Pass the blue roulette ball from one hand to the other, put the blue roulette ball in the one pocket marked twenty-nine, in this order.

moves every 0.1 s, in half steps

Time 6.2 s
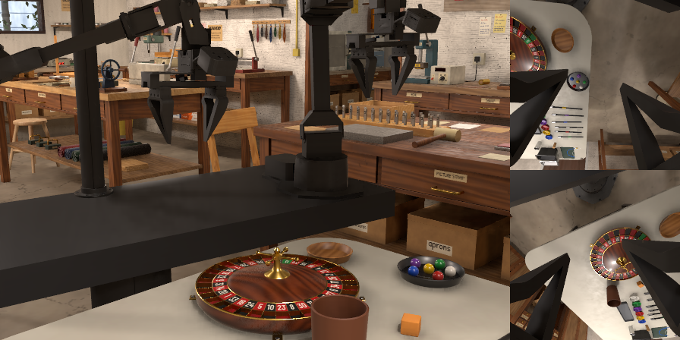C513 R469543493498600500583502556066 L555529530500600502583499555066

R500476500500500494500 L500490500496500498464
L500498490496496500500
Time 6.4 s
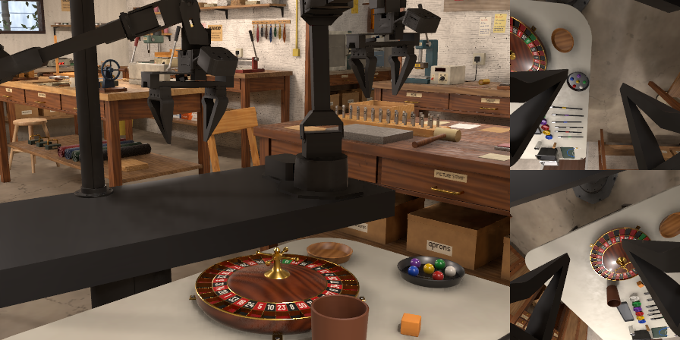C513 R469543493498600500583502556066 L555529530500600502583499555066

L502512474496488500500
R500476500 L505532450496476500500
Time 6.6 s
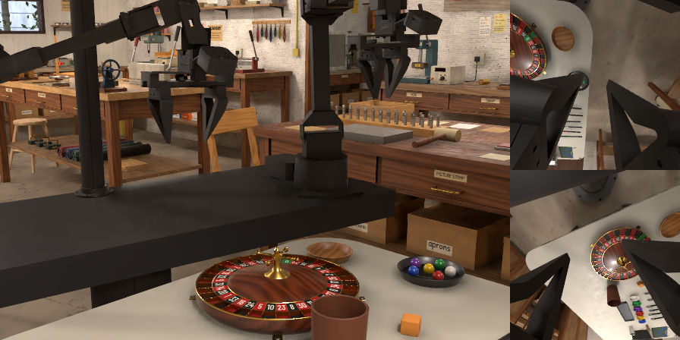C513 R469543492498600500583502556066 L556530528499600502581499558030

L511546428496466500500
L515556414496460498500
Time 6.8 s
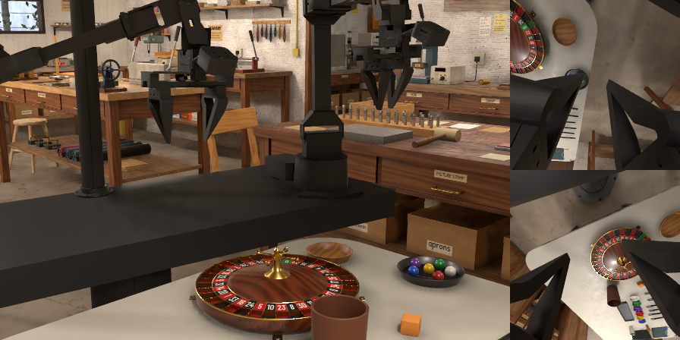C513 R469543492498600500583502556066 L557535523499600502575499566030

L515562406494456498500
L515570404494454498500
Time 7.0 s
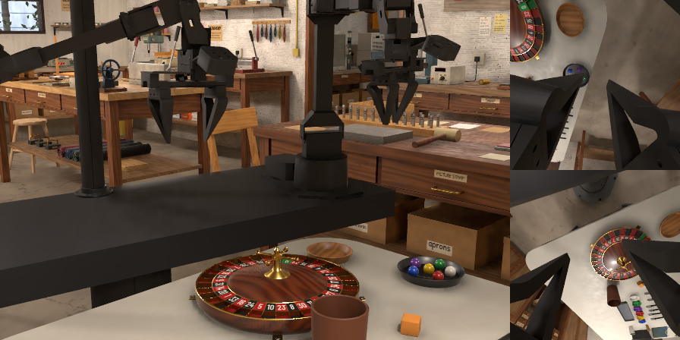C513 R469543492498600500583502556066 L558539518499600502568499573030

L517578404494454498500
L515580406494454500500
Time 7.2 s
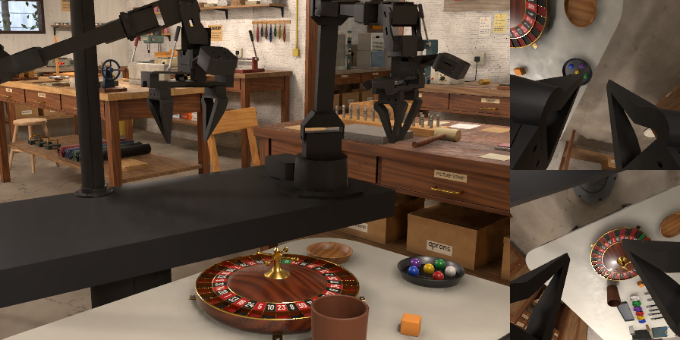C513 R469543492498600500583502556066 L559548509499600502555499584030

L513582408494454500500
L511580410494454500500
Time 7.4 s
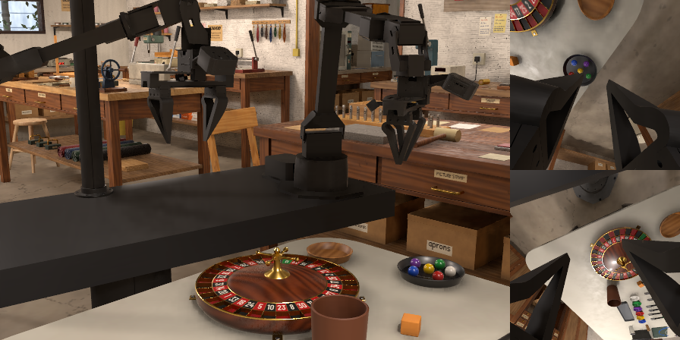C513 R469543492498600500583502556066 L561556503498600502543499590030

L509582414494454498500
L509582420494454498500
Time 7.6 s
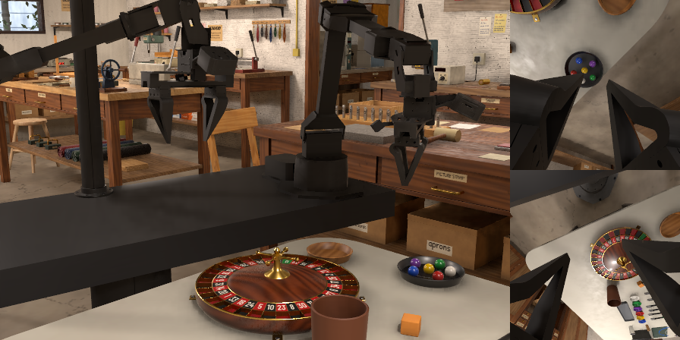C513 R469543492498600500583502556066 L562564497498600502530498595030

L507582426494454498500
L507578436494458498500
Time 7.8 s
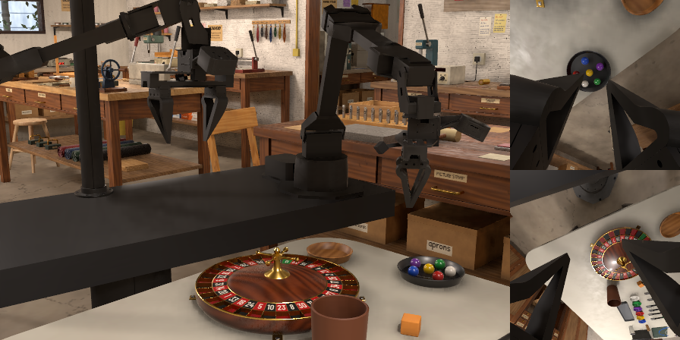C513 R469543492498600500583502556066 L562572492498600502517498598030

L505574446494462500500
L504570462496470500500
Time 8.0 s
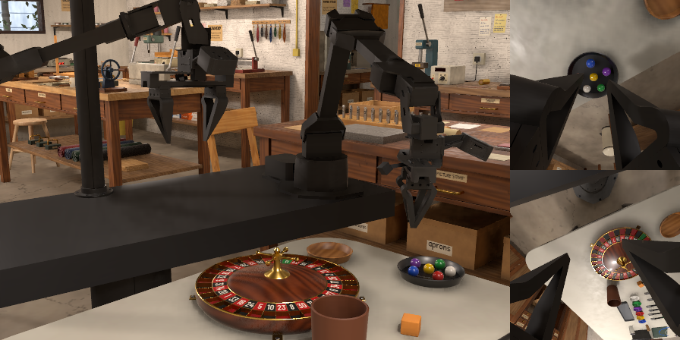C513 R469543492498600500583502556066 L563579489498600502507498600030

L500566476496480500500
L500554484498490500500
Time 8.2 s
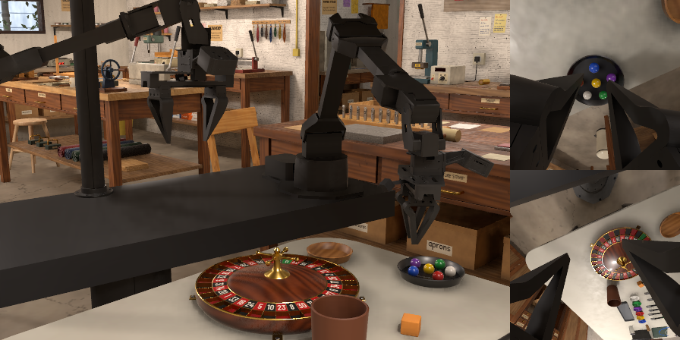C513 R469543492498600500583502556066 L563585487498600502502498600030

L498542490
L496526494498498500500
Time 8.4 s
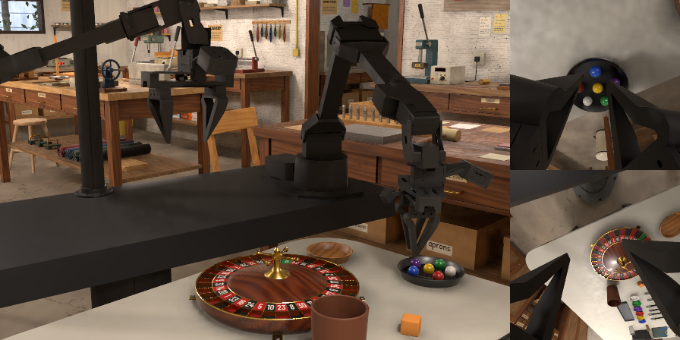C513 R469543492498600500583502556066 L563589487498600503501498600030

hold
hold
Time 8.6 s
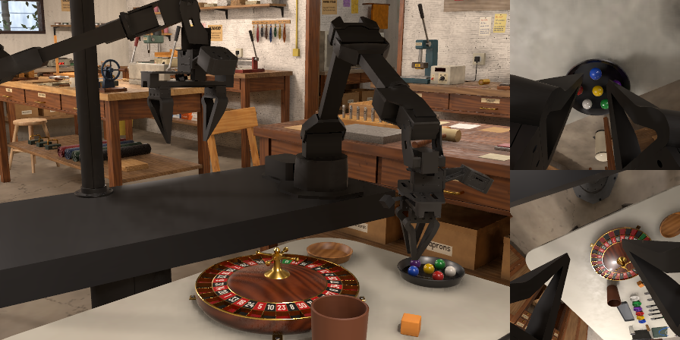C513 R469543492498600500583502556066 L563590487498600502501498600030

hold
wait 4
L504508498
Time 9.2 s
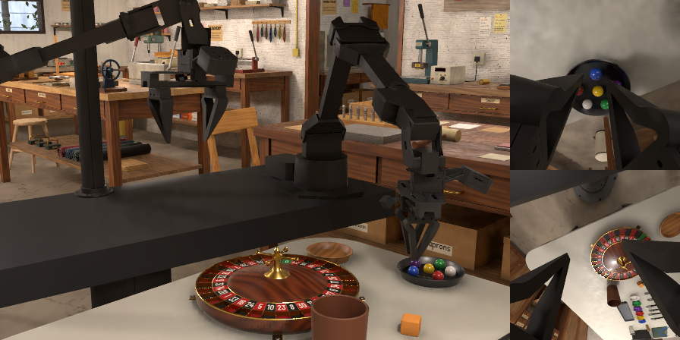C513 R469543492498600500583502556066 L563590487498600502501498600030

L510522500
L512532500
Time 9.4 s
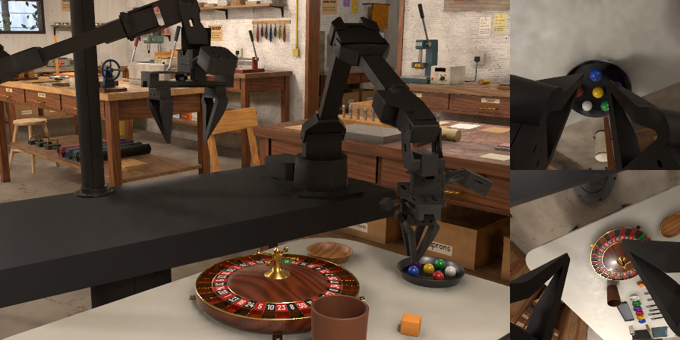C513 R469543492498600500583502556066 L563592487498600502501498600030

L512530500
L508522498
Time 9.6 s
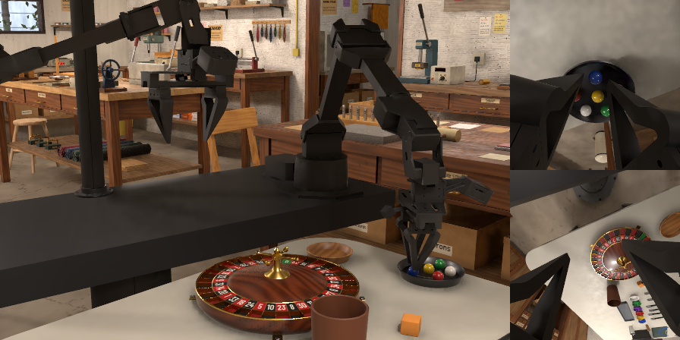C513 R469543492498600500583502556066 L564596487498600502500498600030

L504514496
hold
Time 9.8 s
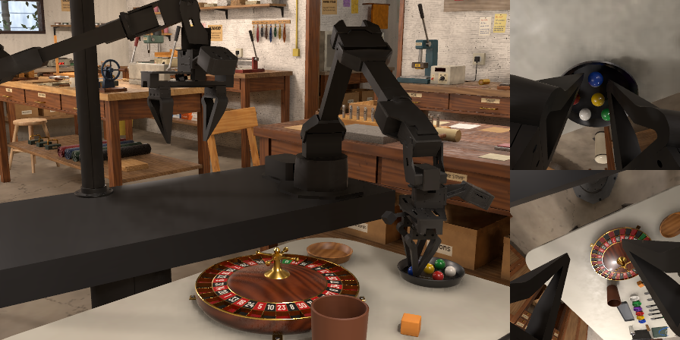C513 R469543492498600500583502556066 L564598487498600502500498600030

hold
hold
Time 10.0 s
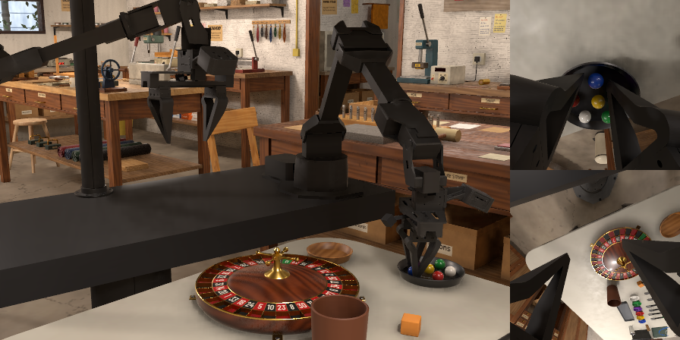C513 R469543492498600500583502556066 L564598487498600502500498600030

hold
L502492496498500500470
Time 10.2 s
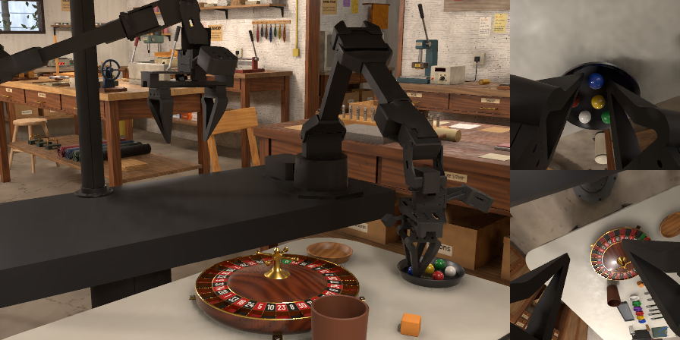C513 R469543492498600500583502556066 L564598487498600502500498600030

hold
hold
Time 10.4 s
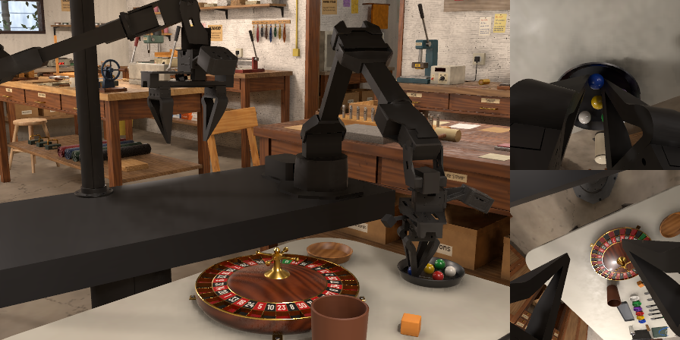C513 R469543492498600500583502556066 L564598487498600502500498600016

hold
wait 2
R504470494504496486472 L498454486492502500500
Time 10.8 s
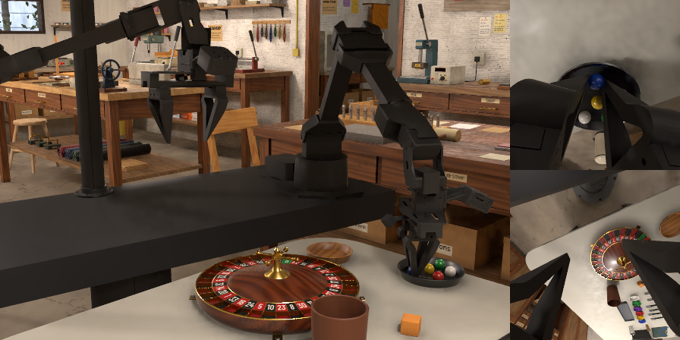C513 R469543492498600500583502556063 L564599487498600502500498600016

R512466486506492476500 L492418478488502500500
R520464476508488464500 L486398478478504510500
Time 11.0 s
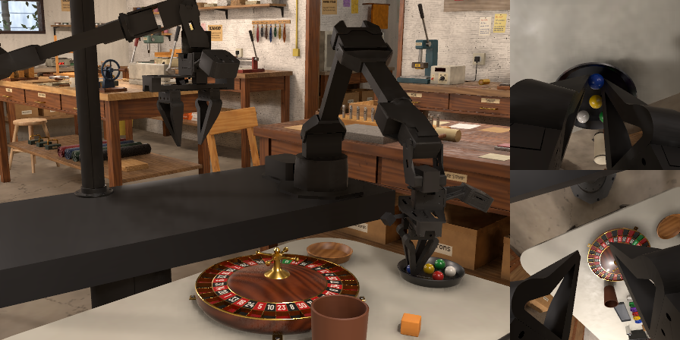C513 R471544493501600501581498559038 L563597488497600503500497600016

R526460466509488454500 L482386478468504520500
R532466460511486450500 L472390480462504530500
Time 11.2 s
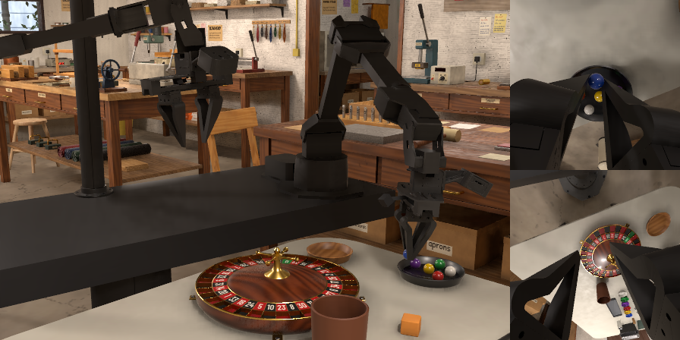C513 R472543491509600503579491561038 L561591486492600498502503600017

R534472462511486448500 L468400486462502534500
R536472462511484448500 L460404482462502536500
